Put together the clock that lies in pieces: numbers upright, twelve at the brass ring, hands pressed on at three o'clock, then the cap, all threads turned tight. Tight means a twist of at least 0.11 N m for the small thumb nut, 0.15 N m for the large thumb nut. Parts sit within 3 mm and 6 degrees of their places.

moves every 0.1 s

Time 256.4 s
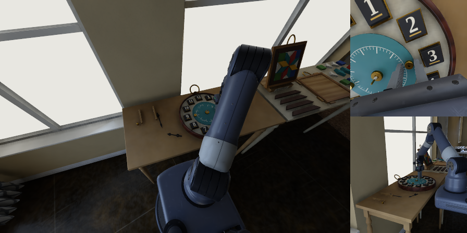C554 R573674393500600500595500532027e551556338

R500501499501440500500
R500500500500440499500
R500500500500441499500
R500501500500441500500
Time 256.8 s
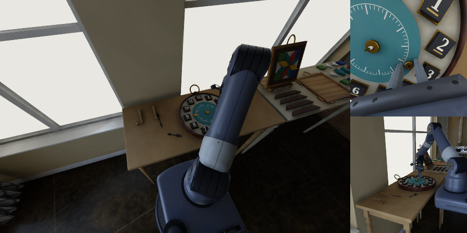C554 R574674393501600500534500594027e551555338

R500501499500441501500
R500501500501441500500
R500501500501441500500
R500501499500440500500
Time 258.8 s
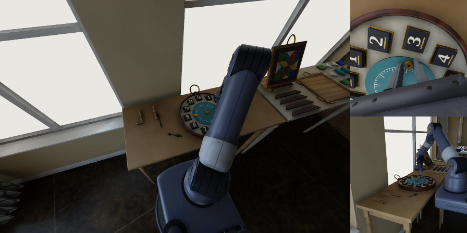C554 R574674393500600500580500440022e551555338

R500501499500488500500
hold
R500501500500504500500
R500501500500525500500
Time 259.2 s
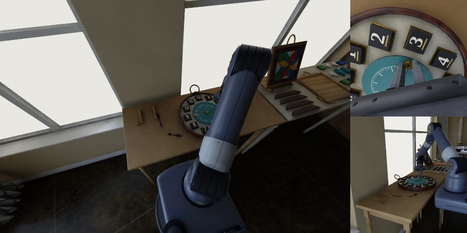C554 R574674393500600500579500438019e551555338

R500501500500547500500
R500501500500558500500
R500501500500560501500
R500501500500559501500
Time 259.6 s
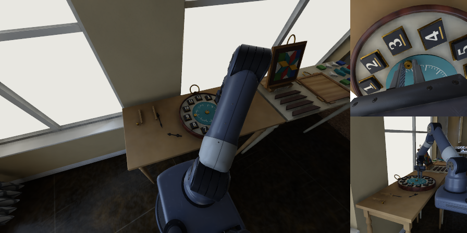C554 R574674393500600500505500400019e551555338

R500500499500560500500
R500500499499559500500
R500500499499559500500
R500500499499559500500
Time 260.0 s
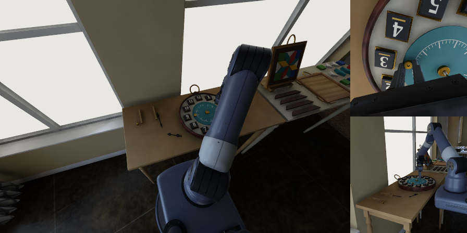C554 R574674393500600500425500434019e551555338

R500500499499559501500
R500500499499559501500
R499500498500558501500
R499500498500560501500
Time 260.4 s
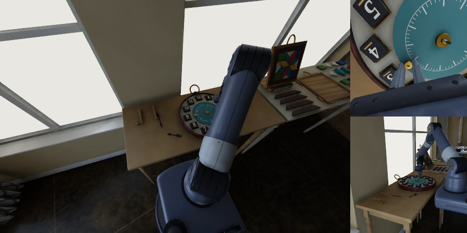C554 R574674393500600501401500517019e551555338

R499500498499560501500
R499500498499559501500
R499500498499560501500
R499500499499559501500
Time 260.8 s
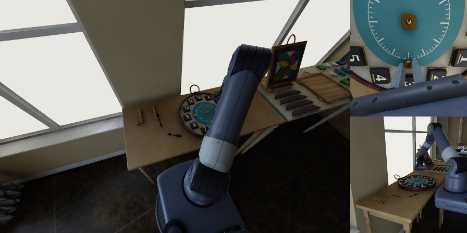C554 R574674393501600500453500588019e551555338

R498500499500560501500
R498500499500559501500
R498500499500559501500
R498500499500559501500
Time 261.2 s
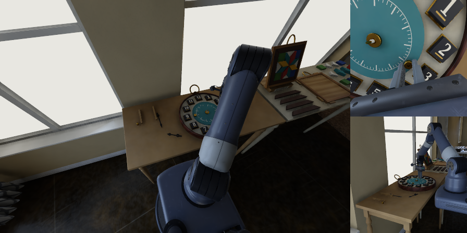C554 R574674393501600500539500592019e551555338

R498500499500558501500
R498500500500560501500
R498500500499560501500
R499500500499559501500
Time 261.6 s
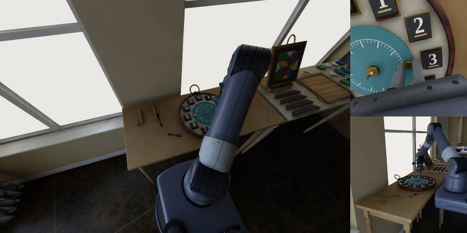C554 R574674393501600500596500527019e551555338

R499500500500555501500
R499500500500534501500
hold
hold
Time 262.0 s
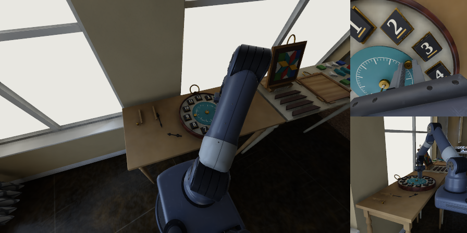C554 R574674393500600500599500486019e551556338

hold
R499500500500500500510
R499500500500500500508
hold
hold
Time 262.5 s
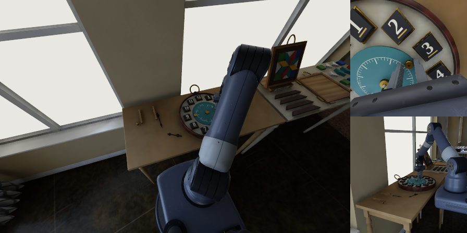C554 R573674393500600500599500486027e551556338

R500501500500487500500
R500501500501463500500
R500501499501446500500
R500501499500442500500
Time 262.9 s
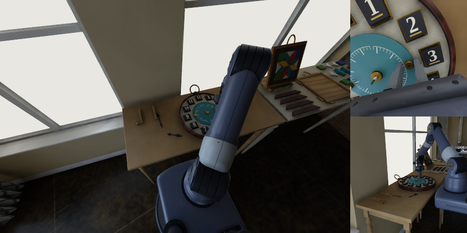C554 R573674393500600500595500532027e551555338

R500501500500441500500
R500501500500441500500
R500500499500441500500
R500500499500441500500
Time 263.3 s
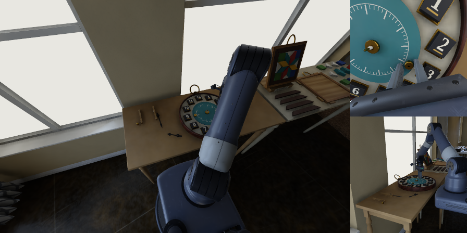C554 R573674393500600500534500594027e551555338

R500501500501440500500
R500501500501441500500
R500501500500441500500
R500501500500441500500
